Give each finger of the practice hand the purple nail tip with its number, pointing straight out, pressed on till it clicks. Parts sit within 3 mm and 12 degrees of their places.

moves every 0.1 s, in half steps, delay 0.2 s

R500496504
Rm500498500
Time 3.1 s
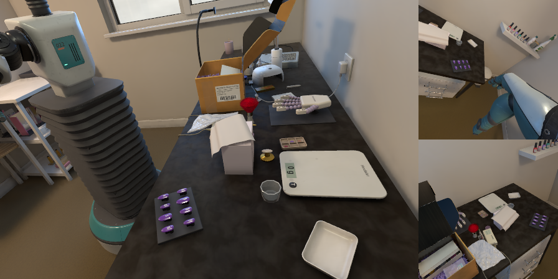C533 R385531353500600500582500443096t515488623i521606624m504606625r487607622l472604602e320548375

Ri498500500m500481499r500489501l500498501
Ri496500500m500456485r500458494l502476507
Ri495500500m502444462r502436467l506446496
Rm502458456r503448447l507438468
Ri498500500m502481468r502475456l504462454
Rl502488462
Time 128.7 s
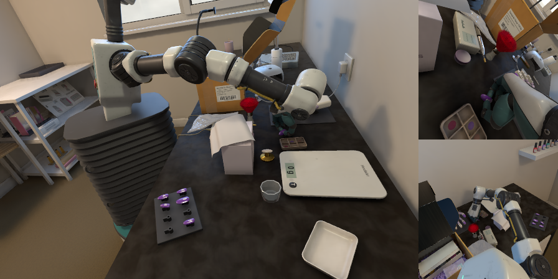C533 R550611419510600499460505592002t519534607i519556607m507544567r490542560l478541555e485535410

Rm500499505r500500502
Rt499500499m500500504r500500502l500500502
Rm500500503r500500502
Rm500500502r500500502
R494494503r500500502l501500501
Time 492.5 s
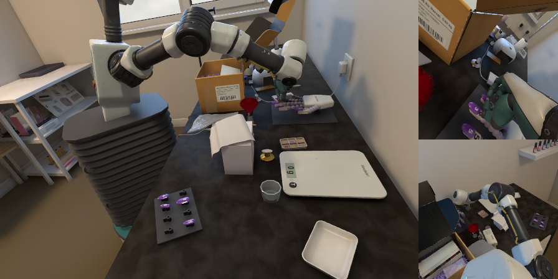C533 R557598461503600500501500600002t518534606i519557608m507544566r490542559l479541553e488520421

R496516500r500499501
R494518501t500504499l500500501
hold
hold
hold
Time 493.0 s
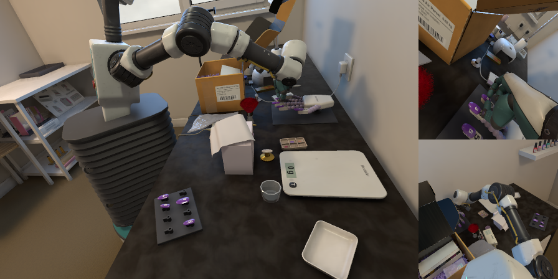C533 R557599461503600500501500600001t518534605i519557608m507544567r490541559l479540554e488520421

R496516498
R496518498
R496520498
hold
R496520498
hold
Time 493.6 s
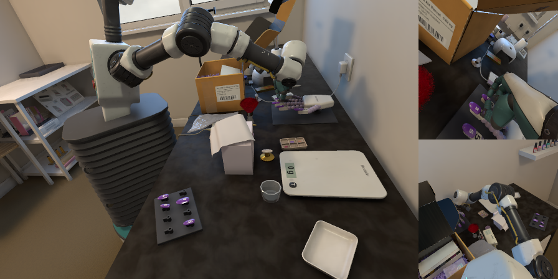C533 R557599460503600500501500600001t518535604i519558608m507544567r490541560l478540554e488520421

hold
R496520498m500500501
R494522497
R494524497
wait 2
R494524497
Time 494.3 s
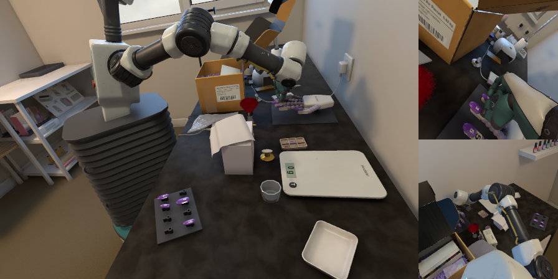C533 R557599460504600500501500600001t518536603i519558607m507544567r490541560l478540554e488520421

R494524497500498502500
R494524497502498502500
hold
R494526497500500500500
R494526497500500500500
hold
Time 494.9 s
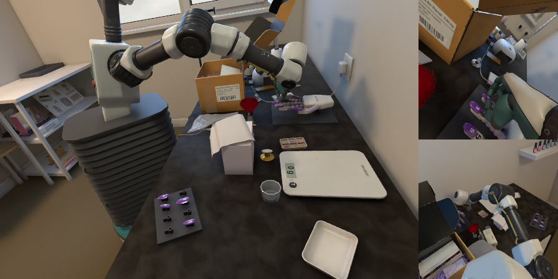C533 R557599460503600502500498600000t518536603i519559607m507544567r490541560l478540554e488521421

hold
hold
hold
R494518499498504502500
R494516501496508502500
R494516501494512503500
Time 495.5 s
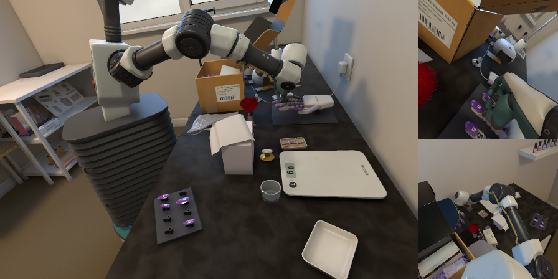C533 R557600460504600502501498600000t517536602i519559608m507544567r490541560l478540554e488521420

R496514500494514501500
R494512501494514501500
R494512499494512503500
hold
hold
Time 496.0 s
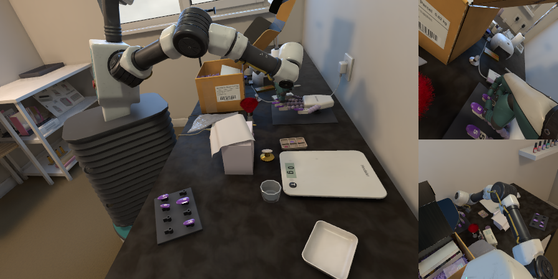C533 R557600460503600499511501599000t517536603i519559608m507544567r490541560l478540554e486520418

hold
R496512500496506500500
R496512500494514501500
R496512500494518503500
R496510500494516503500
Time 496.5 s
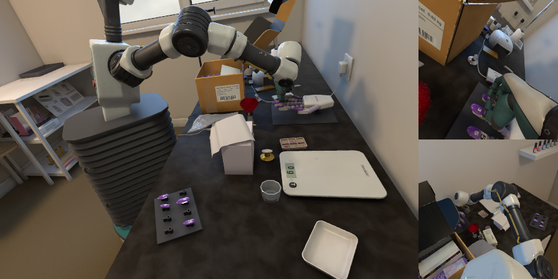C533 R557600460502600496516504599001t517536603i519559608m507544567r490541560l478540554e486519418

R496510500494510503500
hold
R494510499500502500500
hold
hold
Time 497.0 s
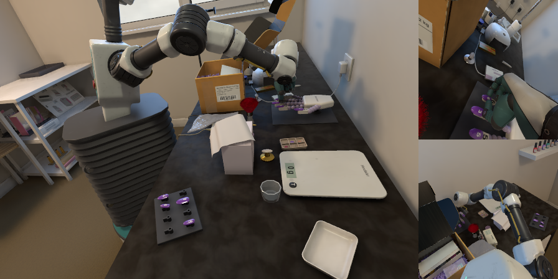C533 R557600460501600493525507597001t516536604i519558609m507544567r490541560l478540554e485518417

hold
R496508500
R496504500498500502500
R496502500
R498500500
Rt502503500
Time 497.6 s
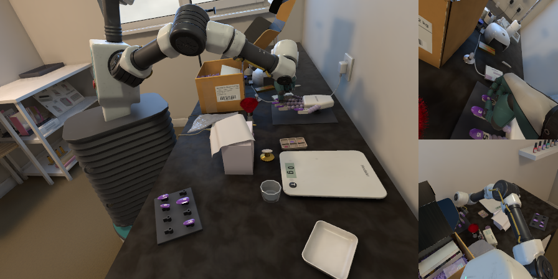C533 R557600460501600493525507596001t516536604i519558609m507544567r490541560l478540554e485518417

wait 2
R496500500t501502500i500497499
R496496500t499500500i500499500
Rt500498500i500502500
R496494500t500495502i500505500
R496484500t500492501i499509499m500500502r500500502l500500501
R496472500t501492502i499507499m500499504r500499503l500499503
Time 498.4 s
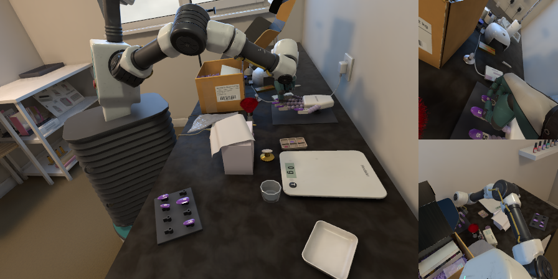C533 R557600460500600492525507596002t516535605i519559609m507544567r490541560l478540554e485518417

R496462500t501498500i499503499m500499505r500498503l500499504
R496460500r500499503l501499503
R496470500m499500503
Ri500499500r500500502l501500501
Rr500500502l500500501
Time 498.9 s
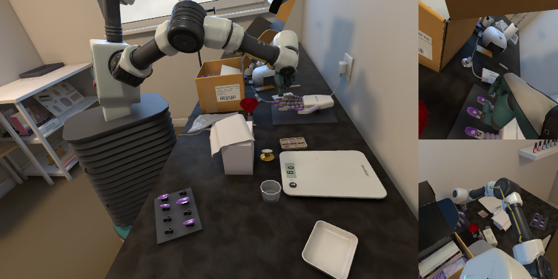C533 R557593460500600493525507596011t517529606i518566608m507543573r490540564l479539558e483515416

Rl500500501
hold
R498492498500500498500t500501500i500498499
R499484492502498496500t500503499i500496498m500500498r500501498l500500498
R500476484501496492500t500501500i500499500m500501500r500501500l501500500
R502472478501496490500t500503499i500497499m500500499r500500499l500500499
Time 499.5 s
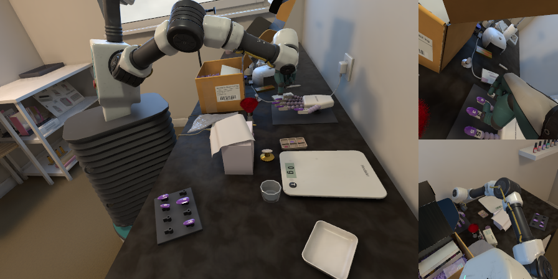C533 R557592459501600492525507596010t517529606i518565607m506543574r490540566l479539559e482515415

R501470476501494490500t500501501i500499501m500500502r500500501l500500501
R503472475501494492500t500501500i500498500m500500501
R503474475501494492500t500499501i500501501
R504476477499494492500t500501499i500498499m500501500
R502476478497494492500t500500501i500499500m500501501
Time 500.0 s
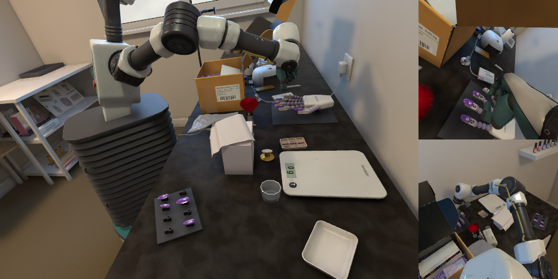C533 R559586454509599494521504598006t517532606i518562607m506543574r490540565l479539559e479516410

R504478477497494492500i500499500
R504480479495494492500m500500501
R504482479495494494500
R504482479493494495500
R506482481493494495500
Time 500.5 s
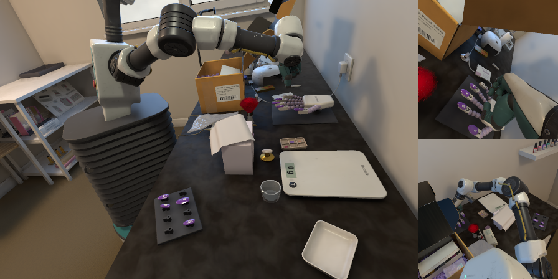C533 R561581448515599493517504598006t517532607i518562608m506544574r490540566l479539559e478516408

R506484483491494495500
R506486485492494497500
R503488488492494497500
R501490492
R500492496496498498500
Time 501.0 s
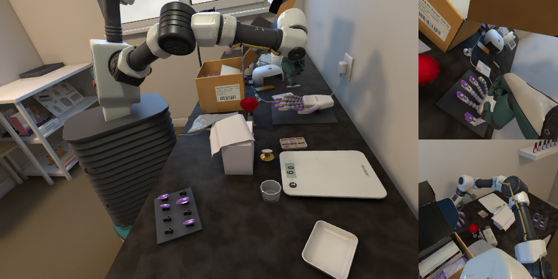C533 R563578443520597488512510599006t517532607i518562608m506543574r490540566l479539559e478515409

R500496498
hold
hold
hold
hold
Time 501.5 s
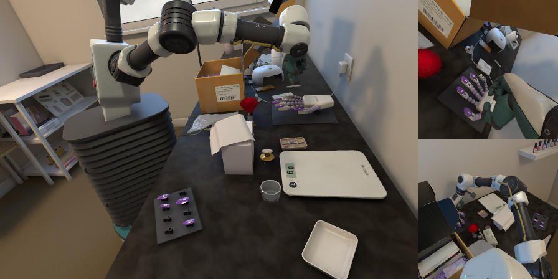C533 R564577442521597486510513599006t517532607i518562608m506543574r490540566l479539559e478514410

B499500494
B499499482
B498498468
B497497456
B495496446
B494495436
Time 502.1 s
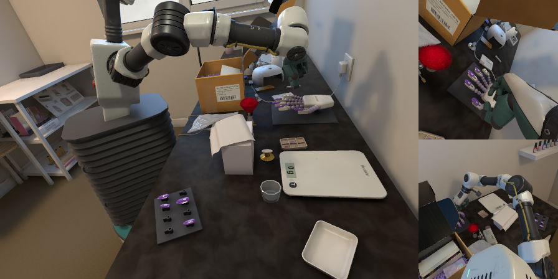C533 R560578426520597484518513598006t517532607i518562608m506543574r490540566l479539559e471514402

B494495428
B493495422
B493495420
B493495419
B493495421
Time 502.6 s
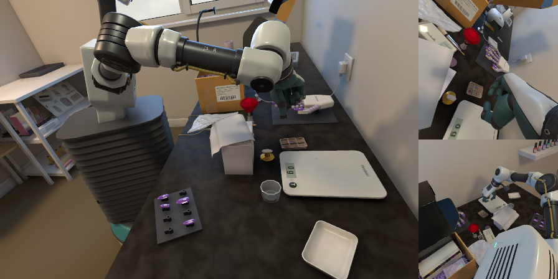C533 R536577379515597479542513590006t517532607i518562608m506543574r490540566l479539559e444514377

B494495425
B494495430
B495496439
B496497449
B497498460
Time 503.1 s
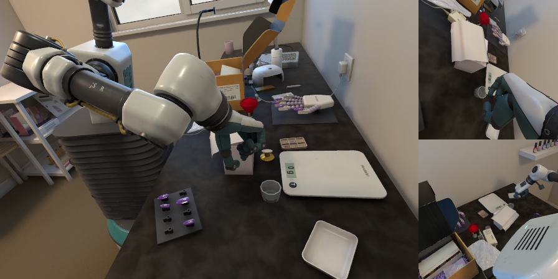C533 R500578339509597476564512576006t517532607i518562608m506543574r490540566l479539559e412514361

B498498473
B499499486
hold
hold
hold
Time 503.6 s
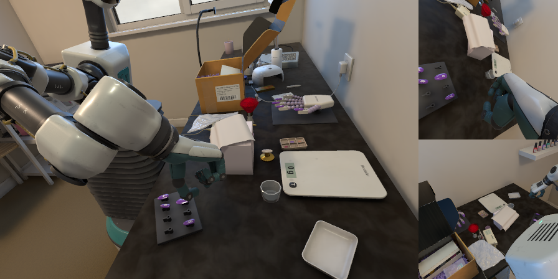C533 R486578328507597476570512570006t517532607i518562608m506543574r490540566l479539559e400514358

hold
hold
R478508517502490504500
R455522531505480508500
R431538548509468511500
